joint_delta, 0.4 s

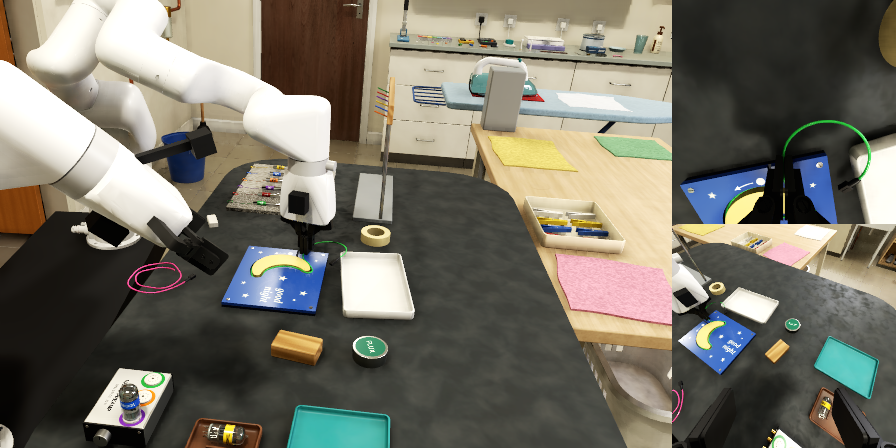R joints 22 -64 -21 161 -7 38 -17, 400 -298 1082, 64 30 -71, 42 -91 0, 89. L joints -91 -40 106 108 43 65 69, 526 79 885, 1 0 -100, 94 -35 1, 1. Camera 526 -903 1412, 5 89 -44, 100 -3 5

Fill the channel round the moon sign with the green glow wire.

R500500500500500499500500 L539489470520520508613499
